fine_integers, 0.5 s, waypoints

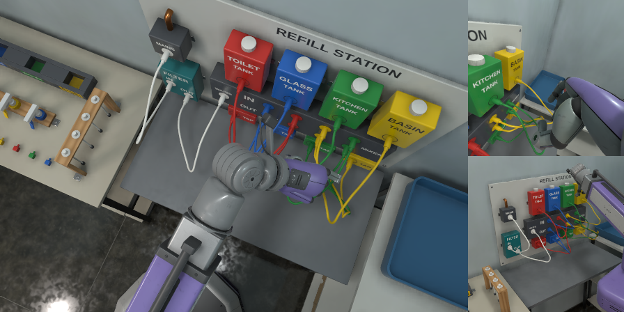R 589 -283 1234, 40 -13 -91, -17 -98 7, 20, tips 17 21 105, 17 75 106, 6 36 87, -9 32 78, -18 32 70. Base. Camera 377 -174 2017, 25 6 -97, 23 -97 -1
58898,-28286,123423,29608,-2261,6297,1996,1662,2076,10528,1685,7525,10565,606,3618,8695,-856,3151,7797,-1801,3191,7001,0,0,0

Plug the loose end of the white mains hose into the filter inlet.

done
